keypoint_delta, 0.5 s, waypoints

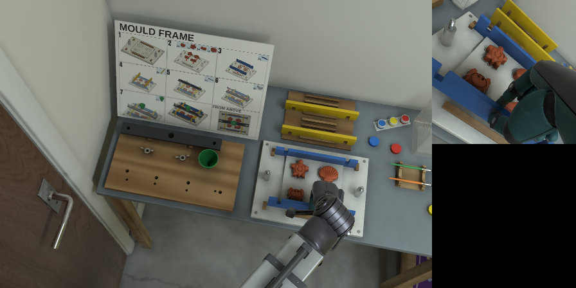R 248 1265 377, -3 99 -12, 20 13 97, 0, tips 21 40 122, 22 60 122, 5 29 74, -8 27 70, -17 29 63. Base. Camera 1318, 0 92 40, 100 1 0

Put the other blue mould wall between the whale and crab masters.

R500504498499499496501501504t501512495i499490497r500500498l501500501 B500500500
